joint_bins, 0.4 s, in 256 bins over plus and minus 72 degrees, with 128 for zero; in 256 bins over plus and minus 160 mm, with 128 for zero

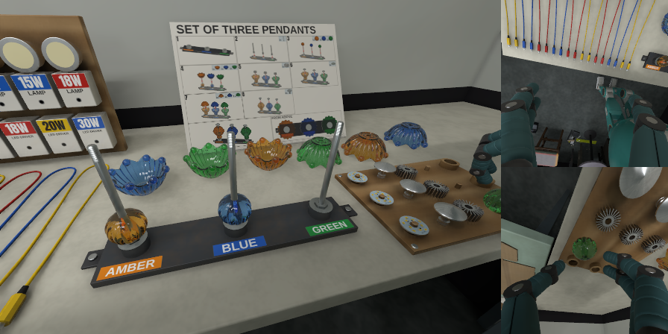R joints 88 107 -110 138 52 -68 36, 302 -467 67, 18 -37 -91, 90 44 0, 55, tips 0 -37 145, 12 35 146, -12 35 146. L joints 11 125 10 117 -55 82 -55, 335 372 292, 0 0 -100, 7 -100 0, 126, tips 0 75 145, 12 -74 147, -12 -74 147. Torso joints 470. Base. Head -18 32. Camera 193 -27 242, 80 -26 -53, -31 -95 0

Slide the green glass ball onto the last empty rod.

131 120 113 123 118 134 137 113 128 128 128 128 128 128 128 128 128 127 128 128 128 128 128 128 255 128 128 128 128 128 128 128 128 128 128 128 128 128 128 128
